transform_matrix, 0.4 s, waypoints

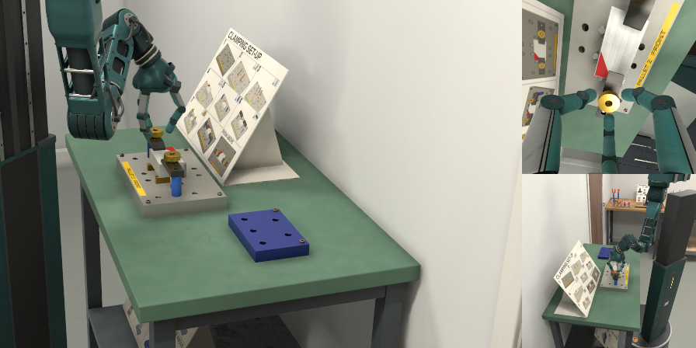R 27 352 117, 0 0 -100, -84 -54 0, 44, tips 0 -30 152, 26 15 152, -27 15 152. Base. Camera 1056 -1236 787, -40 83 -38, 90 44 3
matrix: 0.541 -0.841 0.003 0.027 -0.841 -0.541 -0.003 0.352 0.004 -0.001 -1.000 0.117; gripper: 0.044; thumb: 0.000 -0.030 0.152; index: 0.026 0.015 0.152; middle: -0.027 0.015 0.152
base: 0.000 0.000 0.000

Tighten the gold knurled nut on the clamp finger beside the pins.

matrix: 0.668 -0.744 -0.007 0.027 -0.737 -0.662 0.139 0.353 -0.108 -0.087 -0.990 0.154; gripper: 0.069; thumb: 0.000 -0.044 0.152; index: 0.037 0.022 0.152; middle: -0.037 0.022 0.152
